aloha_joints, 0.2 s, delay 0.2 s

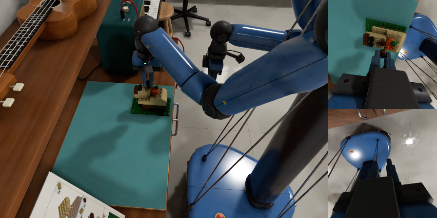R joints 0 -41 138 0 -97 0, 191 -215 807, 1 0 -100, 0 -100 0, 22. L joints -44 24 86 0 -110 -46, 435 -128 862, 0 0 -100, -100 0 0, 14. Torso joints 662. Base. Camera 331 558 1510, 4 -65 -76, -100 -8 1
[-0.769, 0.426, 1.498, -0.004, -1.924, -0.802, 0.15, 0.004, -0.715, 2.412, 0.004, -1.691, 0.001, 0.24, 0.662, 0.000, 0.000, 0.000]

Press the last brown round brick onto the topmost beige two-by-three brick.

[-0.766, 0.425, 1.481, -0.001, -1.907, -0.812, 0.00, 0.004, -0.715, 2.412, 0.004, -1.691, 0.001, 0.24, 0.662, 0.000, 0.000, 0.000]
